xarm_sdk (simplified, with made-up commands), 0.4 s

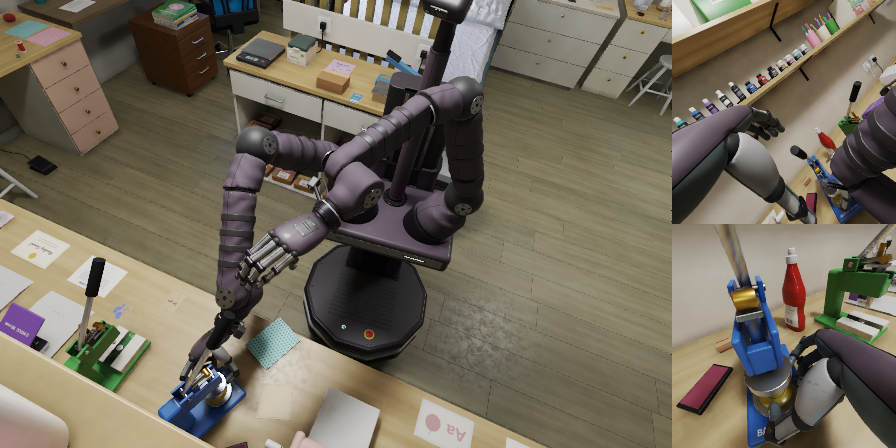R 743 -320 51, 56 34 -76, 50 -86 -2, 32, tips 15 8 125, 15 75 126, 6 35 80, -9 32 70, -22 31 62. L 576 -224 392, 42 -30 -85, -69 50 -52, 114, tips 15 25 137, 21 -109 141, 4 -110 140, -13 -111 136, -28 -110 119. Camera 938 -40 1050, -62 -10 -78, -27 96 9
right.set_servo_cartesian([743.4, -320.1, 51.4, -178.7, -40.6, 29.2])
right.set_gripper_position(238)
right.move_thumb(15.4, 8.2, 125.3)
right.move_index(15.4, 75.2, 126.2)
right.move_middle(6.4, 35.1, 79.9)
right.move_ring(-8.7, 31.8, 70.2)
right.move_little(-21.9, 31.3, 62.4)
left.set_servo_cartesian([576.4, -223.6, 392.2, -148.7, -0.1, -125.8])
left.set_gripper_position(850)
left.move_thumb(15.1, 24.7, 137.3)
left.move_index(20.9, -109.4, 140.6)
left.move_middle(4.1, -109.8, 140.5)
left.move_ring(-12.9, -110.6, 136.3)
left.move_little(-27.9, -110.1, 118.7)

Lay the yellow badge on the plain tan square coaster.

right.set_servo_cartesian([749.8, -312.3, 39.0, -179.3, -38.9, 26.8])
right.set_gripper_position(239)
right.move_thumb(15.5, 8.1, 125.2)
right.move_index(15.4, 75.3, 126.2)
right.move_middle(6.4, 35.1, 80.2)
right.move_ring(-8.7, 31.8, 70.0)
right.move_little(-21.9, 31.2, 62.2)
left.set_servo_cartesian([576.0, -223.8, 392.2, -148.7, -0.1, -125.8])
left.move_thumb(15.2, 24.1, 137.4)
left.move_index(20.9, -109.5, 140.6)
left.move_middle(4.1, -109.6, 140.5)
left.move_ring(-12.9, -110.6, 136.4)
left.move_little(-27.9, -111.3, 118.1)
